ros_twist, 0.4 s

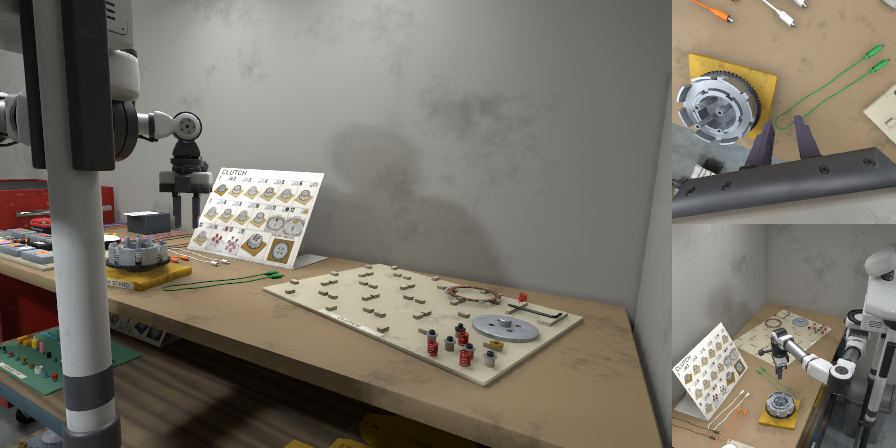R 580 150 143, 0 0 -100, 52 -85 0, 28. Base. Camera -174 -592 299, 90 42 -14, 43 -90 4

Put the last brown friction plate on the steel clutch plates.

twist: {linear: {x: 0.087, y: -0.226, z: -0.001}, angular: {x: 0.01, y: 0.00, z: -0.05}}
gripper: {position: 0.028}
cmd_vel: {linear: {x: 0.000, y: 0.000}, angular: {z: 0.000}}
